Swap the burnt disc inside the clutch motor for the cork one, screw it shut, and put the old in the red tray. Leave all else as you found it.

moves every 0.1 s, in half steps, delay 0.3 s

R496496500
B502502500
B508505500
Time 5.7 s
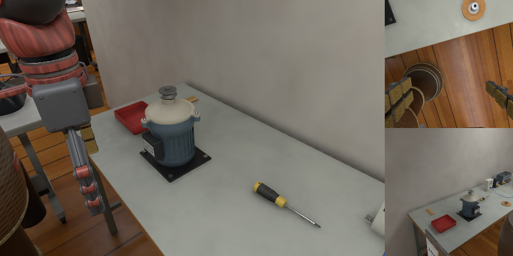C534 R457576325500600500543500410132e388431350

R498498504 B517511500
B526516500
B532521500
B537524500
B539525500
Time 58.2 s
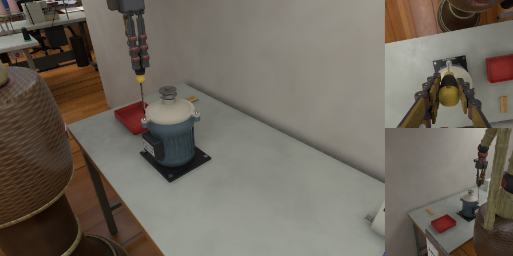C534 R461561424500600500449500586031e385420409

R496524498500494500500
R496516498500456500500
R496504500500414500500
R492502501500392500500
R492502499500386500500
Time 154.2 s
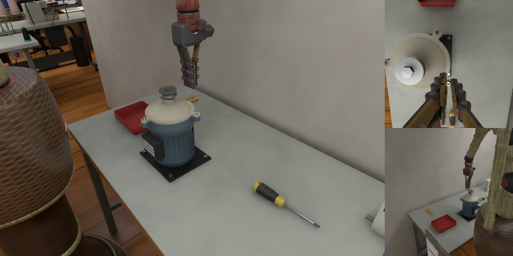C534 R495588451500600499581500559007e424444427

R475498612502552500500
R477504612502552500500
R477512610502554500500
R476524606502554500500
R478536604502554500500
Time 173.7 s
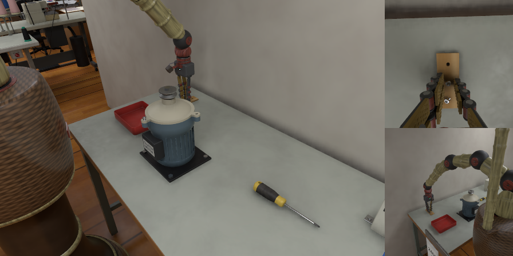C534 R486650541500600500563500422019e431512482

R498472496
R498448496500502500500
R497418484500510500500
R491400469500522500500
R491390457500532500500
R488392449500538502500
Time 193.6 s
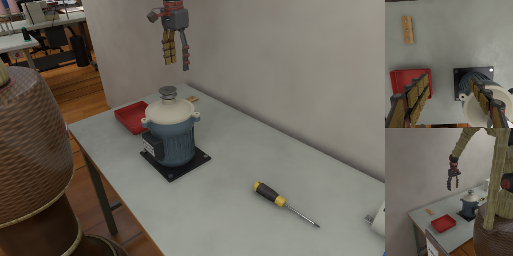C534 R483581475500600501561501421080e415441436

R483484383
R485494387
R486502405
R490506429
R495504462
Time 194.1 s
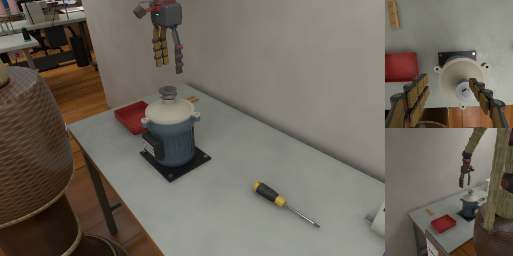C534 R479576447500600501561501421080e408433421

R497500486
hold
hold
hold
hold
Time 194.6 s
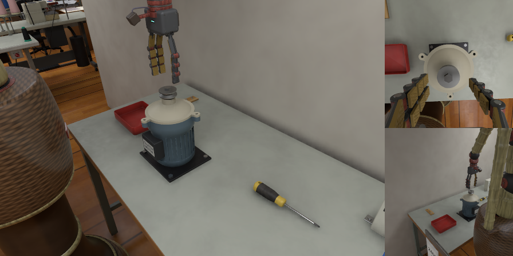C534 R478577437500600501561501421080e408432418

R498498498
hold
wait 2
R498518498
R498538498
R498558498
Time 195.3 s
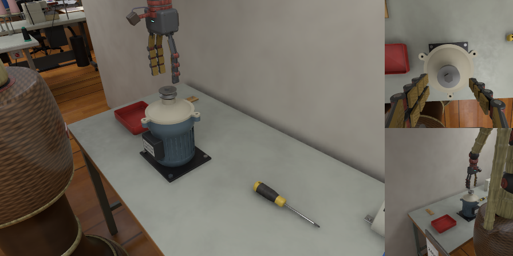C534 R478577438500600500561500421080e408432418

R500562500500500498500
R498562498
R498546498
R496524498
hold
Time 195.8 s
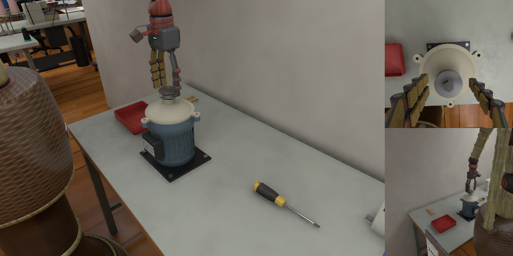C534 R478590438500600500561500421080e414437420

hold
R498496498500500500460
R500498498500500500460
R500498500500500500460
hold
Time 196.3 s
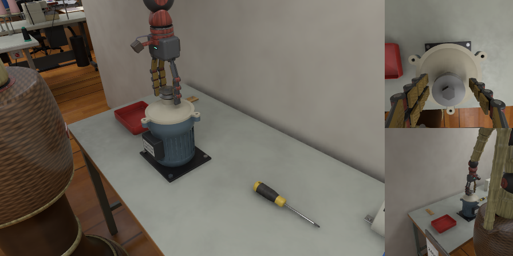C534 R477595438500600500561500421080e418441421

hold
R498496498500500500460
R498496498500500500460
R498496498500500500460
R498498498500500500490
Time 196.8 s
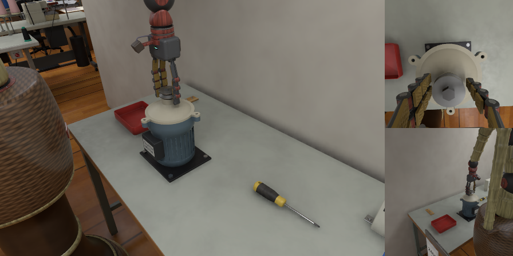C534 R478595438500600500561500421060e418441421

R498498498500500500490
R498498498500500500490
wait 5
R500490498
R500482498
R500474498
R498472498
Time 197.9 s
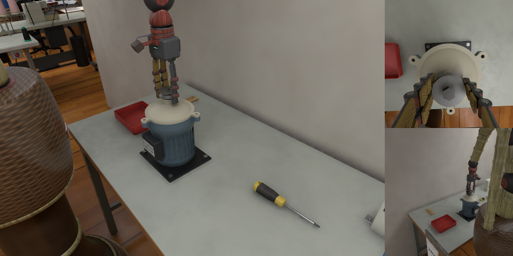C534 R477595438500600500561500421054e418441421

R498476498
hold
hold
hold
hold
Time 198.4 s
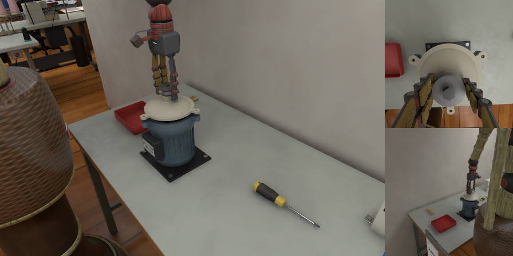C534 R478591437500600500561500421054e415438420

hold
R498472500
R503452508
R519448533
R533460560
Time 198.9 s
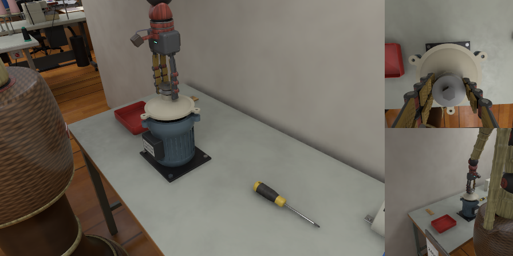C534 R478591438500600500561500421054e415438420

R549474584
R556484596
R556486598
R554484596
R554484594
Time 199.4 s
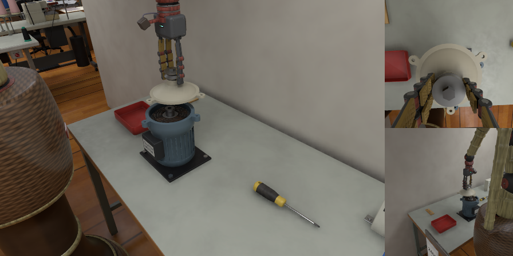C534 R485582451499600499561500421054e417439427

R554492594
R553510592
R551528586
R542556573
R533576556
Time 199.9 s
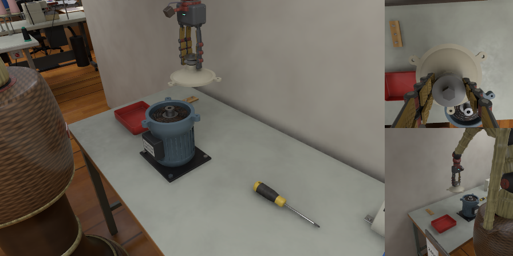C534 R500581476499600499561500421054e427449440

R518594531
R509600513
R500606500
R500606496
R498608494
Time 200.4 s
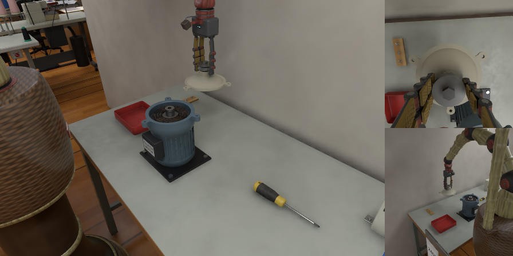C534 R509600492499600499561500421054e437468450

R498606496
R498594496
R498578494
R498554494
R498538494502500498526
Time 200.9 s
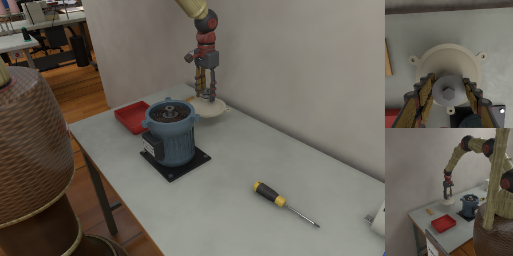C534 R509629493499600499561500421054e444487455

R500516496
R498502496500500500500
hold
hold
hold
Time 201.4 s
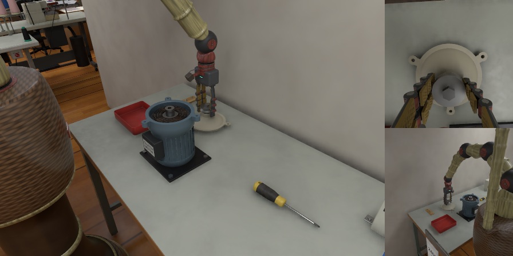C534 R509641493500600500561500421054e446495455

hold
hold
hold
hold
R498474496
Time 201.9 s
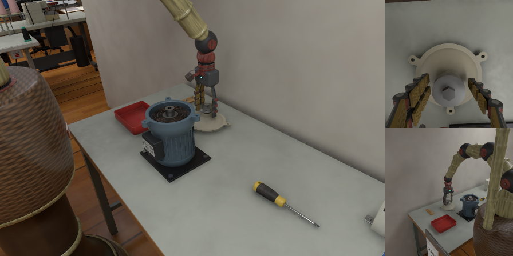C534 R509641492500600500561500421079e446495456

R498448496500500500470
R498414494
R491398485
R484390471
R477394458
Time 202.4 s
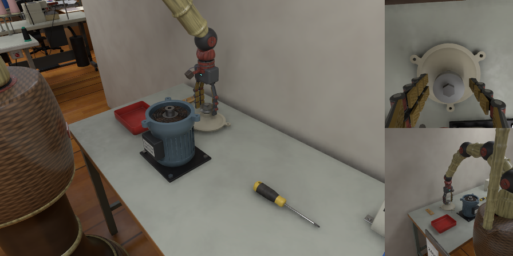C534 R509635492500600500561500421080e444488454

R472400448
R467406440
R460416431
R454428421
R449446410
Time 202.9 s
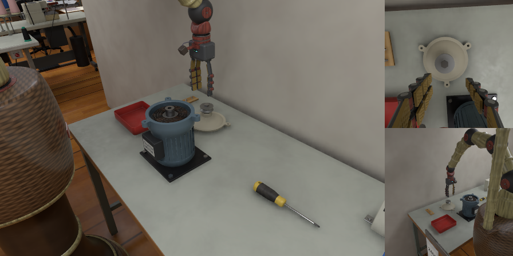C534 R504609484501600500561500421058e435464445

R446460404
R444472400
R444476400
R442478400
R446478404
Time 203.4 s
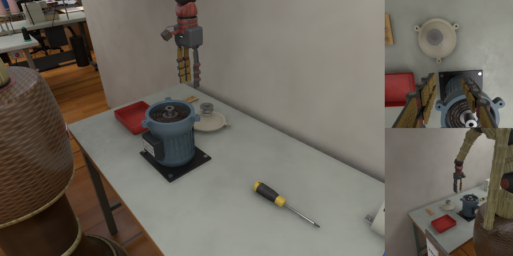C534 R492594463501600500561500421050e424447432

R453482419
R465488441
R482492469
hold
hold
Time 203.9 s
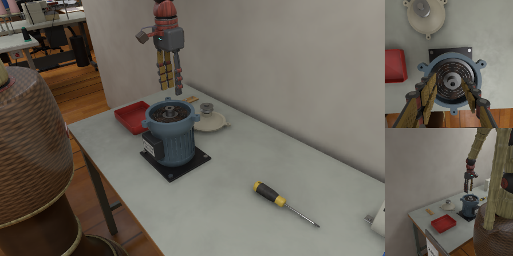C534 R479589440501600501561500421050e415438420

hold
R498516498500500500496
R496538496
R496558496
R498562500
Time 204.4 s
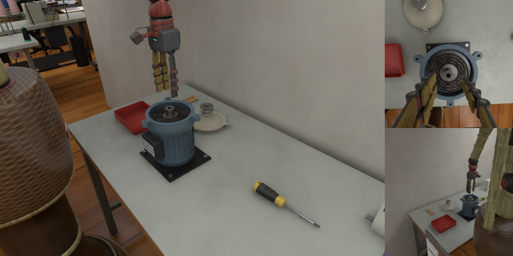C534 R478589438500600500561500421050e415438420

R498558500
R498546498
R496524498
hold
hold
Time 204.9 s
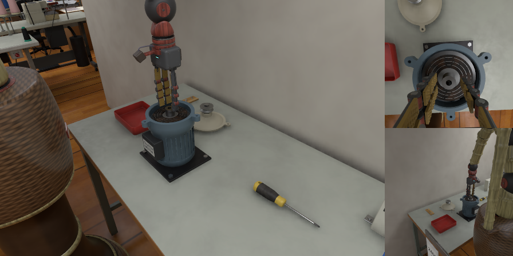C534 R478604438499600500561500421046e424447422

R498496498500500500460
R500498498500500500460
R500498498500500500460
hold
R498496500500500500460
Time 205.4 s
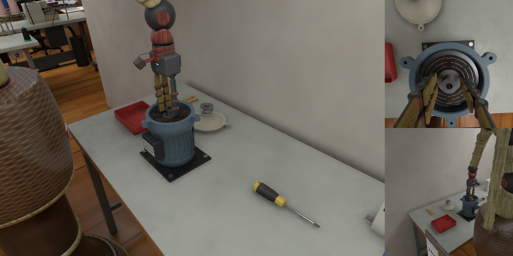C534 R477606438500600500561500421046e424448423

R498496500502500500465
hold
hold
hold
hold
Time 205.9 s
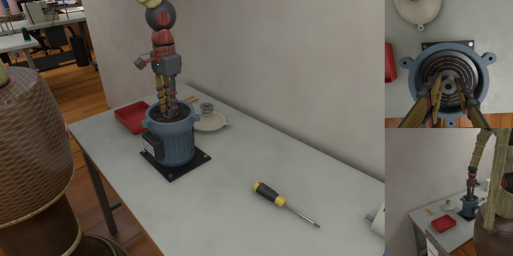C534 R477606438500600500561500421028e424448422

R498478500
R498456500
R498430502
R491422509
R471430538
R449452570498500500500
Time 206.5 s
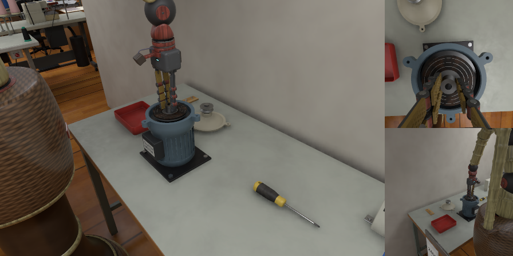C534 R477599438500600501561501421028e420443421

R435472593
R430486600
R432502598
R433516594
R437538587
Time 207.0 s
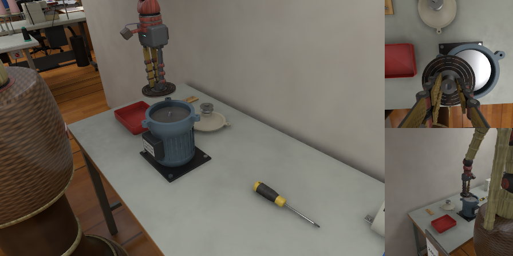C534 R465589456501600499561499421028e408436428

R440556581
R446574573
R451584566
R455588564
R455590560
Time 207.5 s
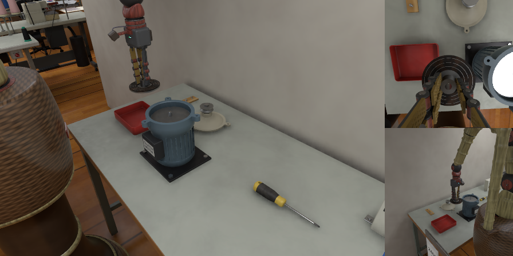C534 R450600478500600499561499421028e406442443

R455590560
R454586558
R462572549
R473552536
R487526517
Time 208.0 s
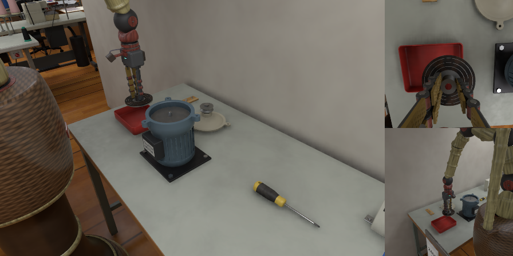C534 R438624495500600499561499421028e409459462

hold
R500496496
hold
R500502500
R499518508
